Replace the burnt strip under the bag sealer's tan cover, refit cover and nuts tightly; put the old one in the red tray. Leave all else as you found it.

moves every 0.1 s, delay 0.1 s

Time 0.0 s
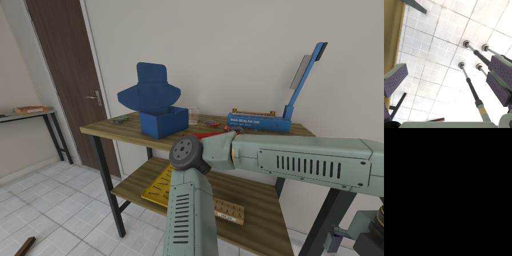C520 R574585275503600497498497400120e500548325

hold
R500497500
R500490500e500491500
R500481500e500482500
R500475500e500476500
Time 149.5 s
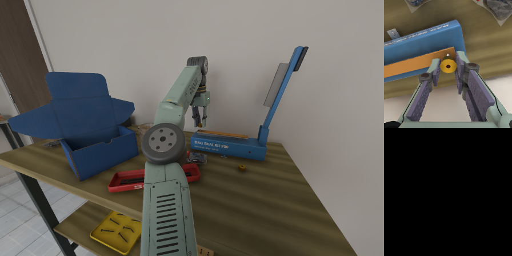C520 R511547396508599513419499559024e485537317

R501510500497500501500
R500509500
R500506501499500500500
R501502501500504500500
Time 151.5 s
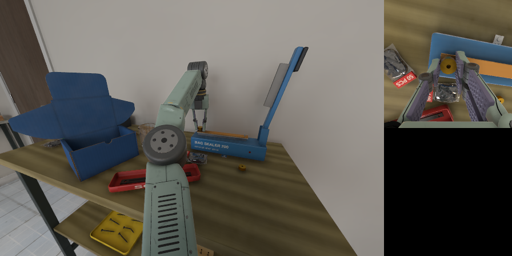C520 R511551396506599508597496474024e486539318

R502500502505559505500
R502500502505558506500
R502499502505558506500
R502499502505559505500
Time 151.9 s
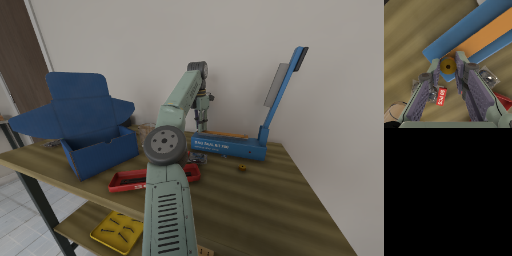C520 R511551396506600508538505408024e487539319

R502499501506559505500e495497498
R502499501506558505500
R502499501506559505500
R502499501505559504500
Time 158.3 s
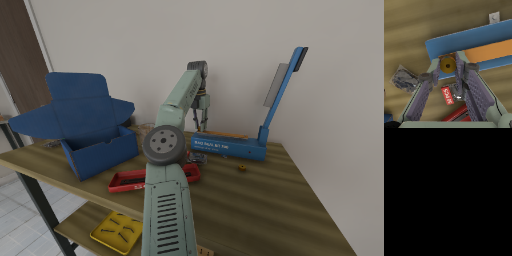C520 R511551396507599508571500430024e486539318

R501501502505558506500
R501500502505557506500
R501500501505559506500
R501500501506559506500
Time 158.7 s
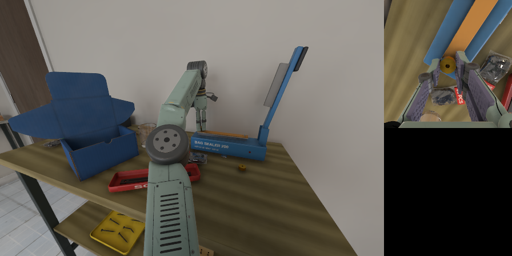C520 R511550396507599507508507401024e487538318

R501500501506558505500
R501500501506558505500e493498498
R502500501505559505500
R502500501505558505500
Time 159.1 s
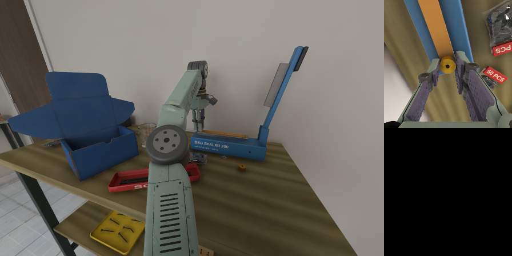C520 R511551396506600508425510435024e487538318

R501500500505558504500
R501500500504556504510
R501500500503540503500
R501500500502521502500
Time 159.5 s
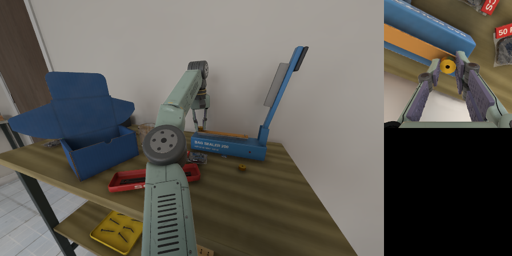C520 R511551396506599509400505508029e486539318

R499500500501508500500
R500500500500502500500
hold
hold
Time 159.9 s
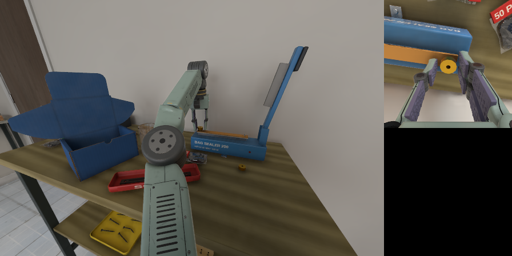C520 R511551396506599509402505520035e485539318

R500500500499477498500
R499500501497454496500
R499500501496443495500
R500500500496442494500
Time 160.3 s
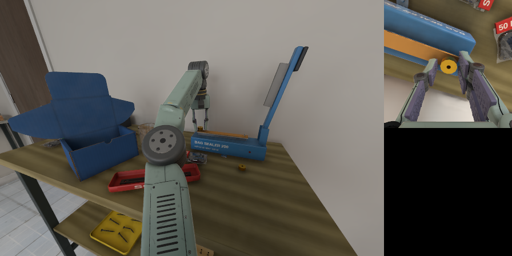C520 R511551396506599509401507489035e485539318

R500499500497443494500
R499499500497443495500e499495497
R500500500496442495500
R500500500496441494500
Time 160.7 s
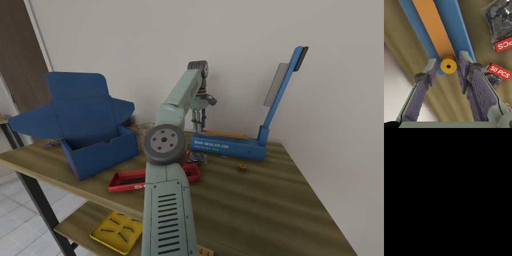C520 R511550396506599509441511420035e486538317

R500500500496442494500
R499500500496442495500
R500500500497443495500
R500500500497441495500
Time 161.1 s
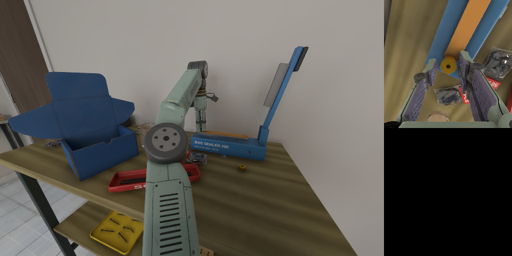C520 R511551396506599509530507405035e486537317

R500500500496442495500
R500500500496441494500
R501500500496443494500e499502501
R499500500496442495500
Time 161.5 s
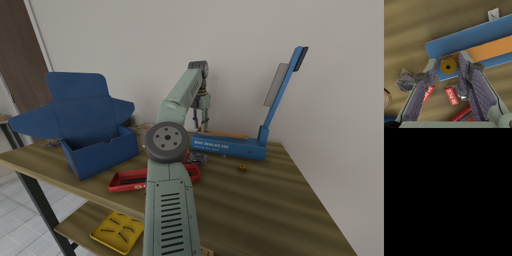C520 R511551396506599509591498458035e486536316

R500500500496443495500
R500500500497442495500
R500499499497442495500e498501500
R500500499496442495500
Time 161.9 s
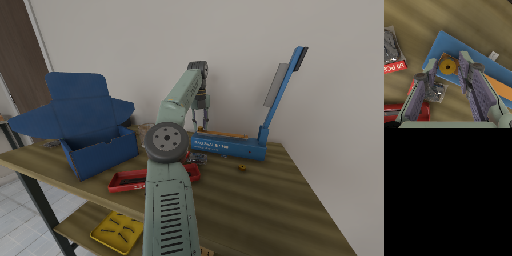C520 R511551396506599509592491537035e485536316

R501501500496442494500
R501500500496441494500
R500499500496441495500e500501500
R500499500496441495500
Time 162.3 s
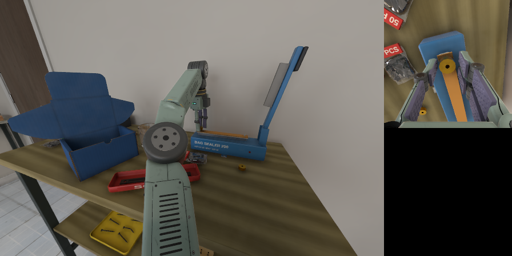C520 R511550396506599509535489593035e486536316

R500501500496442495500
R500500500496442495500
R500500500497441495500e500502501
R501500500497445495482
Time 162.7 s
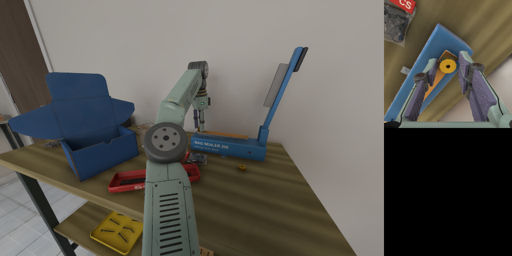C520 R511551396506599509455495589035e486537317

R500500500498461496500
R500499500499484498500
R500500500501514501500
R500500500502541504500
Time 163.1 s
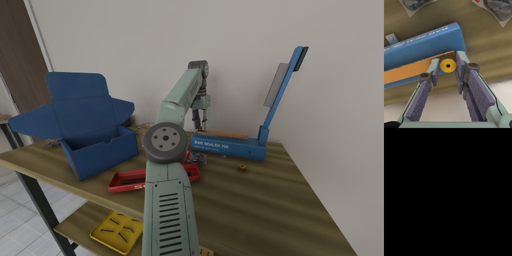C520 R511550396506599509422499562025e486537317

R500500500503555505500
R500500500504558505491
R500500500505559506500
R499500500505558506500
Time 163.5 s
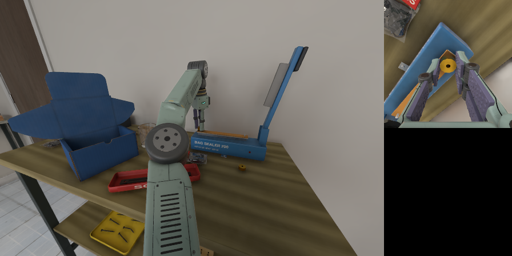C520 R511550396507599508485493599024e487537317

R499500500505559506500
R499500501505558505500
R499500501506558505500
R499500502506557505500
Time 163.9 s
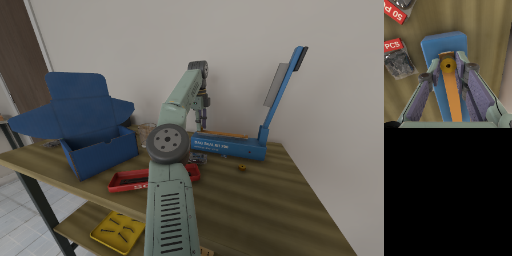C520 R511551396506600507563491577024e487538318

R499500502505559505500
R499500502505557504500
R500500502505557504500
R500500502505557505500
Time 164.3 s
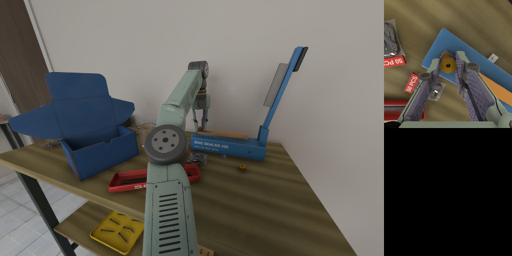C520 R511551396506599508599493515024e486538318

R500500502504558505500
R501500502504557505500e502497499
R501500502505558506500
R501500502505558506500
